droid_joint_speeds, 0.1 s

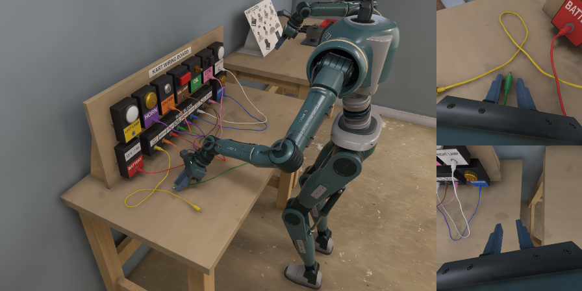R joints 103 88 -102 122 80 -62 21, 441 -363 280, 49 13 -86, 26 -96 1, 28. L joints 10 53 -29 86 11 -58 76, 478 514 16, 47 47 -75, 70 -71 -2, 28. Torso joints 458. Base. Camera -104 1259 882, 39 -71 -59, -88 -48 -1

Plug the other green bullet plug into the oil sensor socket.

[0.00, 0.01, 0.00, 0.00, 0.00, 0.00, 0.00, 0.75, 0.00, 0.00, 0.00, 0.01, 0.00, 0.00, 0.00, 0.74, 0.000, 0.000, 0.000, 0.00]
